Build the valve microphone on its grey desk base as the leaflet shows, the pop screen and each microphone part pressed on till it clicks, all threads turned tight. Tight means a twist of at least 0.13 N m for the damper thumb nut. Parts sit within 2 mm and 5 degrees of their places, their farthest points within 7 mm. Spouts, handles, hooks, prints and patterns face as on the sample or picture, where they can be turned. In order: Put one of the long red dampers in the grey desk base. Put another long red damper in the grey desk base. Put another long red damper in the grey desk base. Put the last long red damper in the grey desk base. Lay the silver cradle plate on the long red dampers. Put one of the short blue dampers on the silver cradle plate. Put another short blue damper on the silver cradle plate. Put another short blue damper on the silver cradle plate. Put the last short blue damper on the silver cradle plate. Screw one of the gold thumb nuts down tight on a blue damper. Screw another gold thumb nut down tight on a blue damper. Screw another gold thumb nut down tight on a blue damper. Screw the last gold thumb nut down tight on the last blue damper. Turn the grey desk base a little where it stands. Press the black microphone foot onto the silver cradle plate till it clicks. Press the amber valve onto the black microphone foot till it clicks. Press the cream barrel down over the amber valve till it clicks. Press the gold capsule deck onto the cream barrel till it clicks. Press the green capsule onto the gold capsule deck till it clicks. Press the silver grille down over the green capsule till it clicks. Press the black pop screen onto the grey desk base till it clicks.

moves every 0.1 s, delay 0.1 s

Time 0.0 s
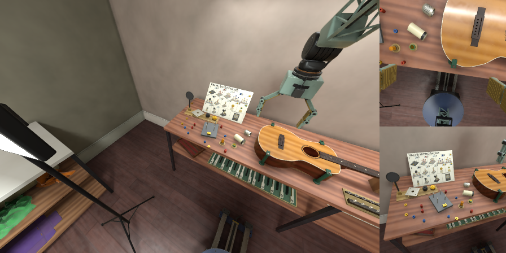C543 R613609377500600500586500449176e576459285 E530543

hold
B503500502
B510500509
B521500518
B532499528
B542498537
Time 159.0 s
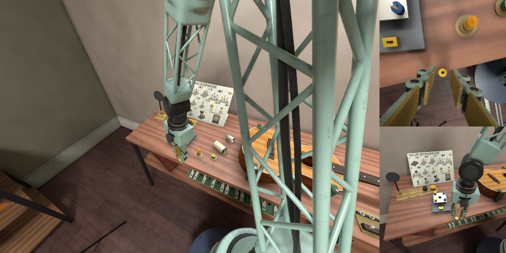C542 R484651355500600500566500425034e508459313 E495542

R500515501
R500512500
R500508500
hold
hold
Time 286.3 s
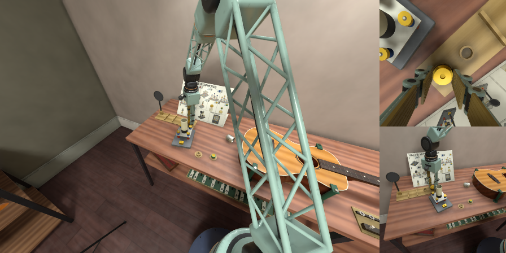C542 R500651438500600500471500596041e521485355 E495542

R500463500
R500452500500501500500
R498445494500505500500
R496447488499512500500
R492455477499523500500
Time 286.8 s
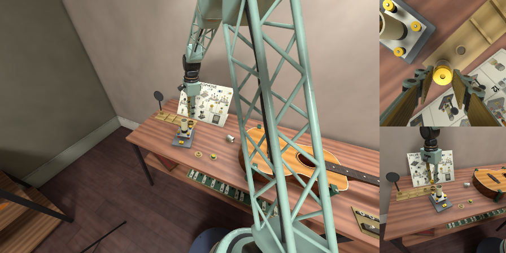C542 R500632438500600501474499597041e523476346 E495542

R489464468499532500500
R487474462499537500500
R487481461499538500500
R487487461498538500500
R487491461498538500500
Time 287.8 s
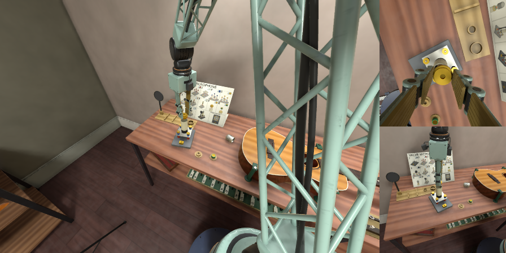C542 R489613406500600502576499565041e521458316 E495542

R500502499
R500501500
hold
hold
R500503500
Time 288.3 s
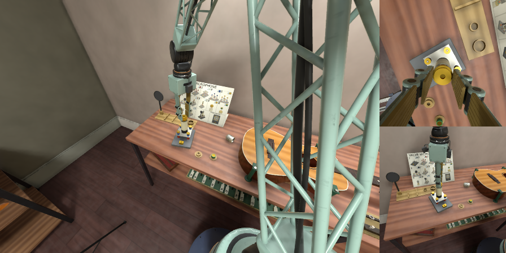C542 R489615405500600500577500564041e521458317 E495542

R500505501
R499506501
R500505500
hold
hold
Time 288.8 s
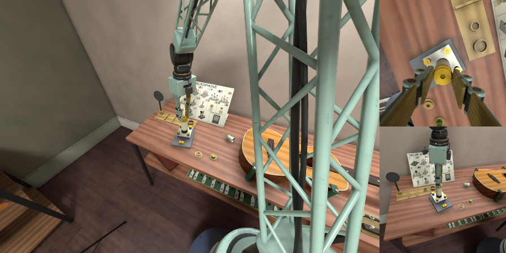C542 R489618405500600500577500564041e520459318 E495542

hold
hold
R499504500
R499507500
R500510500
R500511500
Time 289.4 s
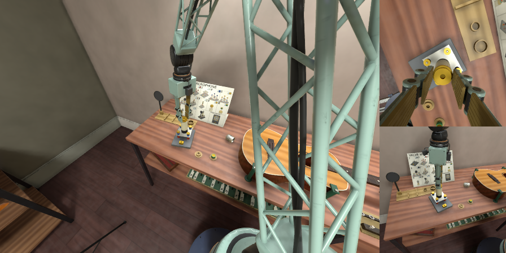C542 R489619405500600500577500564041e520460319 E495542

R500514500
R500517500
R500518500
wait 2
R500513500
R500508500
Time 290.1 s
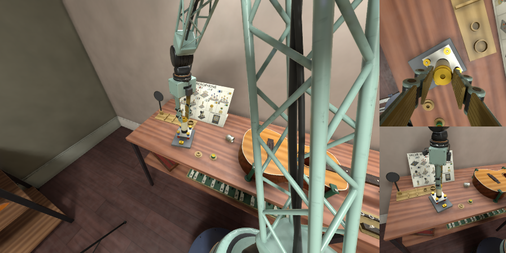C542 R489620406500600500577500564041e520460320 E495542

R500504500
R500500500
R500499500
hold
hold
R500499500500500500516
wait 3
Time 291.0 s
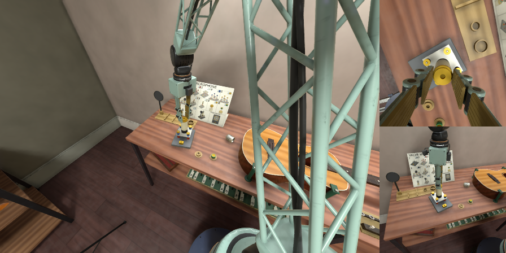C542 R489619405500600500577500564044e520460319 E495542

hold
hold
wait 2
R500491500
R502483498
R513486487
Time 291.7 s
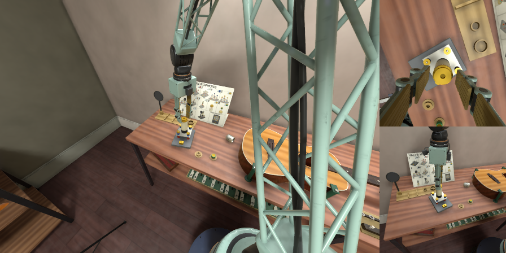C542 R489618405500600500577500564058e520459318 E495542

R525500475
R534514466
R536522464
R537526464
R538526463
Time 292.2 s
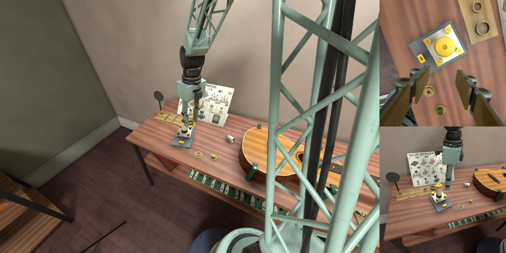C542 R501620392499600501577500564057e527454310 E495542

R538526463
R537525463
R536525464
R536527465
R534528467
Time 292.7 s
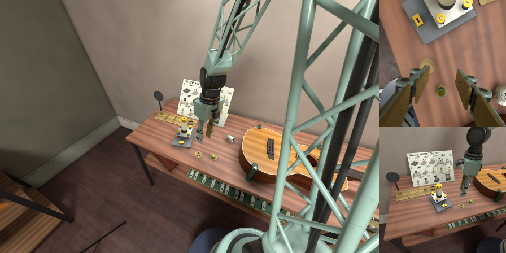C542 R522635371498600501577500564057e536452306 E495542

R529529471
R519526481
R509521490
R502511497
hold
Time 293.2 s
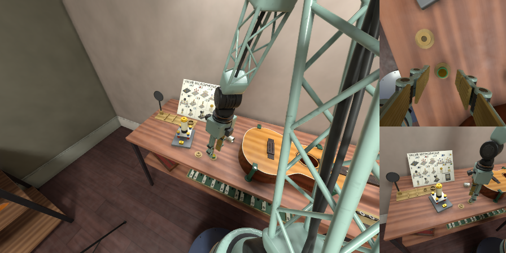C542 R533647361499600501577500564058e539454312 E495542

R500500501
hold
R500502500500500499482
R500507500
R500512500
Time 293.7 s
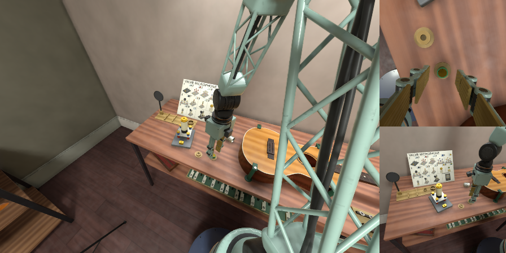C542 R533648361500600500577500564057e538455314 E495542

R500514500
R500513500
R500508500
hold
hold
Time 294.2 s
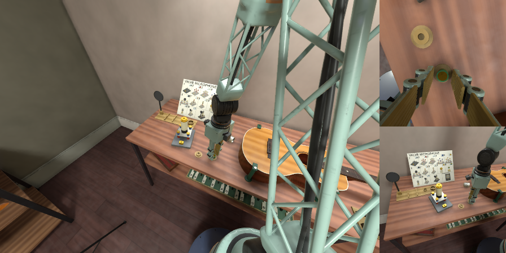C542 R533654360500600500577500564040e537458321 E495542

hold
R500500500500500500460
hold
hold
hold
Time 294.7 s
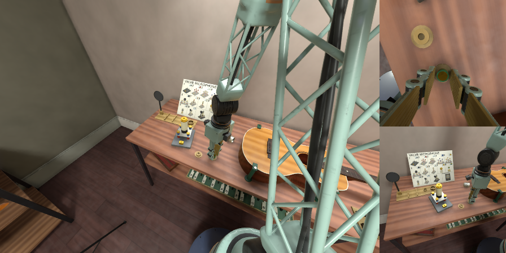C542 R533654360500600500577499564027e537458321 E495542

hold
hold
hold
hold
R500492500
